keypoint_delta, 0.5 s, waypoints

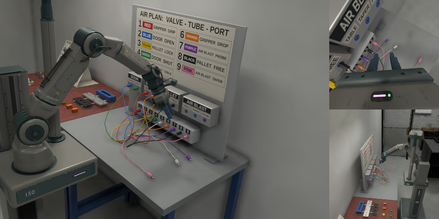R 78 619 1369, 49 87 -10, -21 0 -98, 33. Base. Camera 1686, 3 40 92, 100 -8 0

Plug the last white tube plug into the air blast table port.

R552595464497500434450500458 B500500500
